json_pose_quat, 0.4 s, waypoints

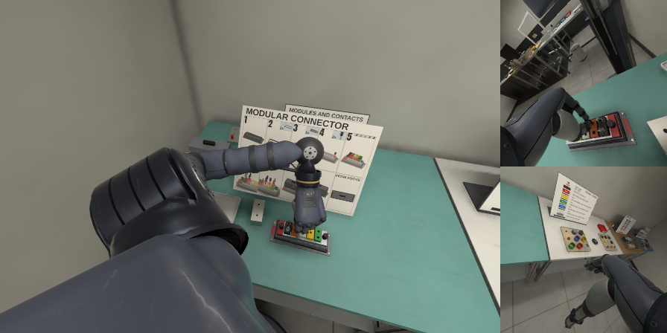R 408 -364 337, 0 0 -100, 100 0 0, 96, tips 15 -12 123, 21 106 124, 4 106 125, -13 107 122, -28 104 102. L 342 223 84, -1 -3 -100, 50 86 -3, 0, tips 15 -37 124, 17 -54 125, 6 -45 63, -10 -42 56, -22 -42 50. Base. Head 59 49. Camera 91 67 646, 34 56 -75, 85 -52 0
{"right": {"position": [0.408, -0.364, 0.337], "rotation": [0.000, 0.707, 0.707, 0.001], "gripper": 0.096, "thumb": [0.015, -0.012, 0.123], "index": [0.021, 0.106, 0.124], "middle": [0.004, 0.106, 0.125], "ring": [-0.013, 0.107, 0.122], "little": [-0.028, 0.104, 0.102]}, "left": {"position": [0.342, 0.223, 0.084], "rotation": [0.001, -0.260, -0.965, 0.016], "gripper": 0.000, "thumb": [0.015, -0.037, 0.124], "index": [0.017, -0.054, 0.125], "middle": [0.006, -0.045, 0.063], "ring": [-0.010, -0.042, 0.056], "little": [-0.022, -0.042, 0.050]}, "base": [0.000, 0.000, 0.000], "head": [1.025, 0.852]}

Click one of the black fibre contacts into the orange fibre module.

{"left": {"position": [0.342, 0.223, 0.078], "gripper": 0.001, "thumb": [0.016, -0.048, 0.121], "index": [0.018, -0.043, 0.121], "middle": [0.006, -0.045, 0.064], "ring": [-0.011, -0.042, 0.056]}}
